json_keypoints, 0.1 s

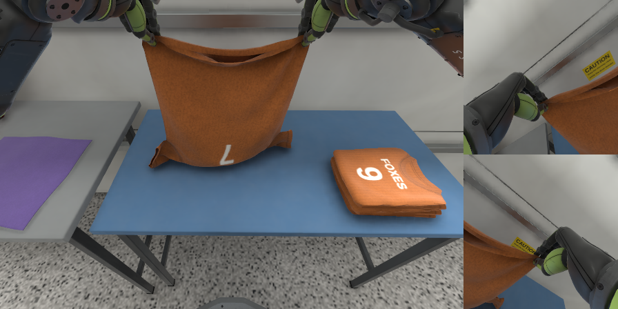R 550 -143 1134, 52 5 -85, 85 9 52, 0, tips 16 33 124, 21 48 125, 4 46 125, -13 47 122, -28 48 110. L 552 156 1134, 52 -5 -85, -85 8 -52, 0, tips 16 -34 124, 22 -49 125, 5 -47 126, -12 -47 122, -27 -49 109. Base. Head 0 47. Camera 102 0 1271, 68 0 -73, 0 -100 0
{"right": {"points": [488.1, -149.4, 1236.9, 541.8, -143.8, 1129.2, 558.8, -142.1, 1139.7], "thumb": [16.3, 33.4, 123.8], "index": [21.2, 48.3, 125.0], "middle": [4.0, 46.5, 124.9], "ring": [-12.6, 47.1, 121.8], "little": [-28.0, 48.4, 109.6]}, "left": {"points": [489.5, 161.9, 1235.7, 543.7, 156.8, 1128.3, 560.7, 155.2, 1138.8], "thumb": [16.1, -34.1, 123.5], "index": [21.6, -48.7, 125.1], "middle": [5.5, -47.4, 125.7], "ring": [-12.4, -47.2, 122.0], "little": [-27.2, -48.5, 108.8]}, "base": [0.0, 0.0, 0.000], "head": [0.002, 0.819]}

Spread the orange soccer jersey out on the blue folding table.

{"right": {"points": [485.3, -151.4, 1267.7, 546.3, -144.4, 1164.2, 562.5, -142.6, 1175.8], "thumb": [20.1, 69.8, 105.6], "index": [18.2, 26.5, 113.3], "middle": [5.3, 36.7, 119.3], "ring": [-12.6, 47.8, 121.8], "little": [-27.9, 48.4, 109.6]}, "left": {"points": [487.0, 163.6, 1266.6, 548.4, 157.2, 1163.2, 564.6, 155.5, 1174.8], "thumb": [20.0, -70.6, 105.5], "index": [18.3, -26.9, 114.1], "middle": [4.9, -36.0, 119.1], "ring": [-12.5, -47.2, 122.0], "little": [-27.1, -48.4, 108.7]}, "head": [0.000, 0.820]}
